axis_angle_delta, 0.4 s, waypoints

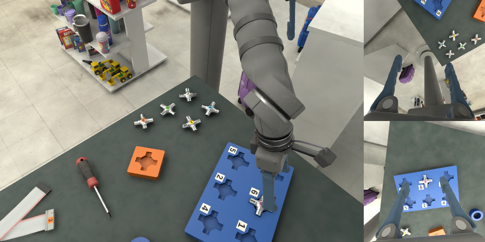R 755 -138 147, 19 18 -97, 70 -71 1, 90. L 415 -23 300, 0 0 -100, -39 -92 0, 124. Camera 967 -420 747, -60 18 -78, 31 95 -2

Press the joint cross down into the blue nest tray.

done
